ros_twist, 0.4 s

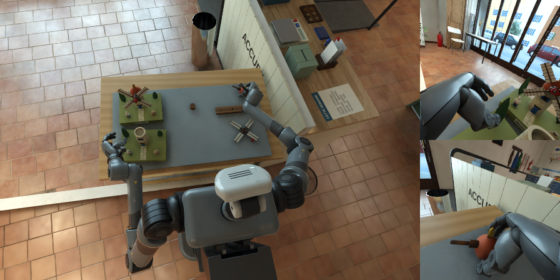R 726 -299 33, 31 27 -91, 65 -76 0, 72, tips 16 2 124, 28 91 125, 6 90 125, -13 41 66. L 467 412 135, 71 -35 -61, -44 -90 0, 41, tips 17 -18 124, 26 -75 125, 6 -76 125, -13 -41 66. Base. Camera 32 136 1184, 33 -14 -93, -15 -98 10

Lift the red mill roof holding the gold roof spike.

right_twist: {linear: {x: 0.005, y: 0.004, z: -0.010}, angular: {x: 0.01, y: -0.01, z: 0.00}}
right_gripper: {position: 0.059}
right_thumb: {thumb_x: -0.001, thumb_y: 0.012, thumb_z: 0.000}
right_index: {index_x: -0.001, index_y: -0.013, index_z: 0.000}
right_middle: {middle_x: 0.000, middle_y: -0.014, middle_z: 0.000}
right_ring: {ring_x: 0.000, ring_y: 0.000, ring_z: 0.000}
left_twist: {linear: {x: 0.000, y: 0.000, z: 0.000}, angular: {x: 0.00, y: 0.00, z: 0.00}}
left_gripper: {position: 0.041}
left_thumb: {thumb_x: 0.000, thumb_y: 0.000, thumb_z: 0.000}
left_index: {index_x: 0.000, index_y: 0.000, index_z: 0.000}
left_middle: {middle_x: 0.000, middle_y: 0.000, middle_z: 0.000}
left_ring: {ring_x: 0.000, ring_y: 0.000, ring_z: 0.000}
cmd_vel: {linear: {x: 0.000, y: 0.000}, angular: {z: 0.000}}
